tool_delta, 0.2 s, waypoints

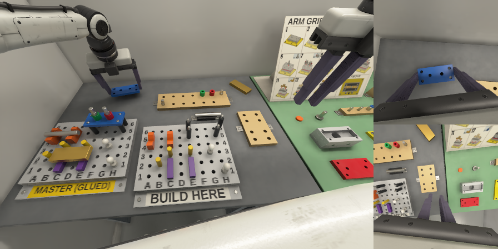R 292 220 257, 0 100 0, 98 0 -19, 23. L -263 359 486, -8 96 27, 96 0 29, 113. Base. Head -12 51. Camera 1253, 0 78 63, 100 0 0

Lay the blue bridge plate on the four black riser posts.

R500500500 L470530469499499504490
